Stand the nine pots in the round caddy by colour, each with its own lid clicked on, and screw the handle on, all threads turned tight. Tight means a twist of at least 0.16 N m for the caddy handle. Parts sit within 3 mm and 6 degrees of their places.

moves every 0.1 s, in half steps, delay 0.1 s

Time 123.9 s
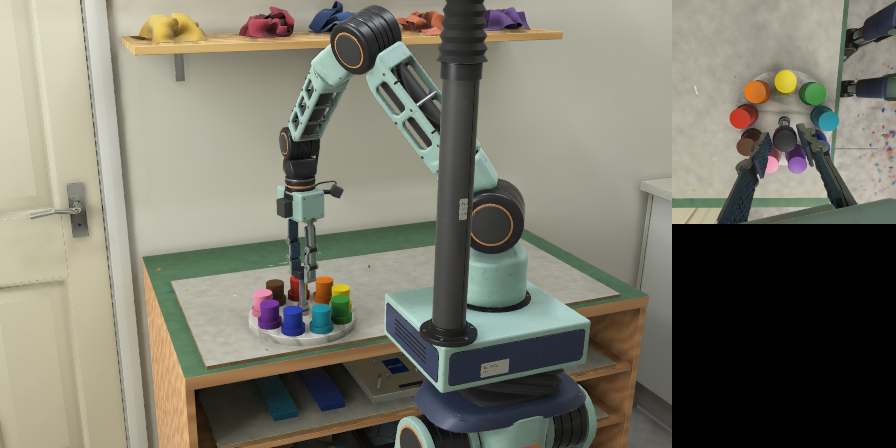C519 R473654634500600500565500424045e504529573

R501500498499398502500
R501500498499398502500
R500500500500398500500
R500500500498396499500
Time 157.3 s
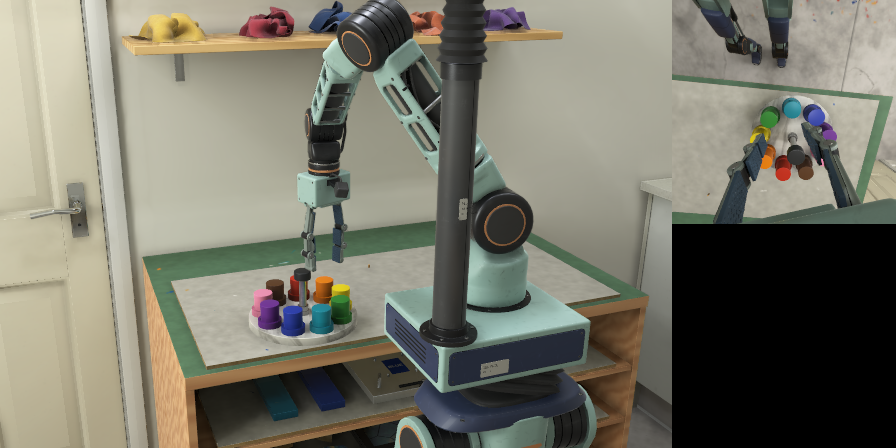C519 R487643620499600500424499435062e507525552

R555496450e553474472
R532498471
R511500490
R500500500
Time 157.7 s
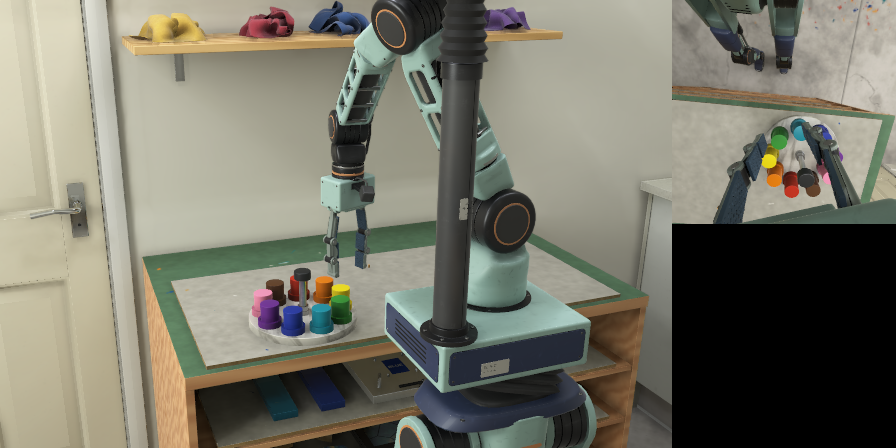C519 R497642611499600500424499435062e519518546

R499500502498500499500
R500500500
hold
hold
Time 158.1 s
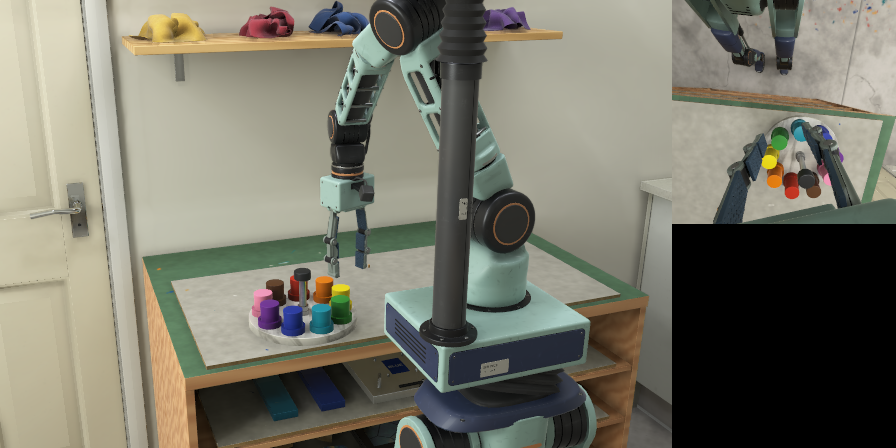C519 R497642611500600499424499435062e519518546

hold
hold
hold
hold
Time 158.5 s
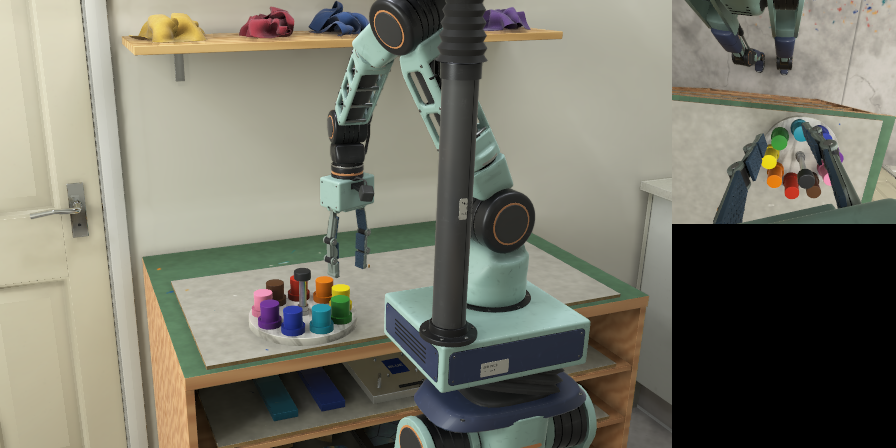C519 R497642611500600499424499435062e519518546

hold
hold
hold
hold
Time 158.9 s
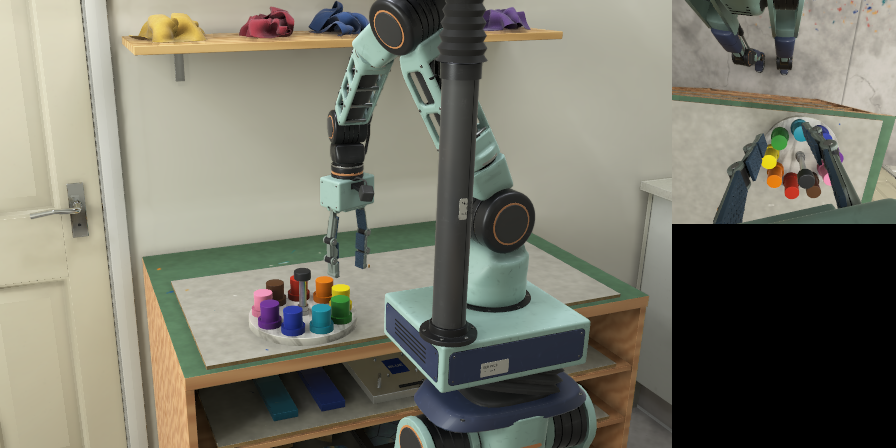C519 R497642611500600499424499435062e519518546

done
